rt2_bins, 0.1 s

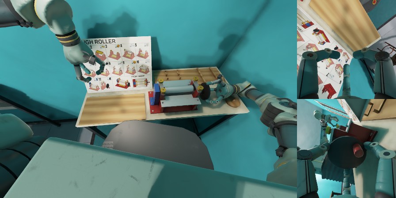R 504 -243 70, -27 96 1, -20 -5 -98, 92, tips 0 -54 146, 48 27 146, -46 27 146. L 391 327 198, 0 -1 -100, -100 -5 0, 35, tips 0 26 133, 22 -13 132, -22 -13 133. Base. Camera 96 13 514, 56 10 -83, 18 -98 0

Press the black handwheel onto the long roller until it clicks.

0 127 129 128 129 128 129 116 128 128 128 128 128 128 128 128 128 128 128 128 128 128 128 191 128 128 128 128 128 128 128 128 128 128 128 128
